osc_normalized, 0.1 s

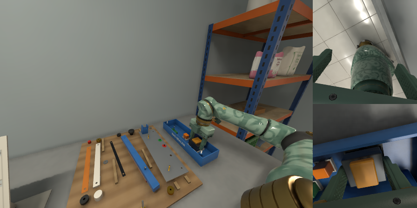R 381 -536 39, 9 6 -99, -94 34 -7, 60. L 330 349 63, -7 -1 -100, 49 -87 -3, 110. Base. Head -46 20. Camera 221 -67 423, 65 -67 -35, -72 -70 0

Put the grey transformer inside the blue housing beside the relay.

[-0.010, -0.003, -0.002, 0.000, 0.000, 0.000, 0.10, 0.000, 0.000, 0.000, 0.000, 0.000, 0.000, -1.00, 0.000, 0.000, 0.000, 0.000, 0.000]
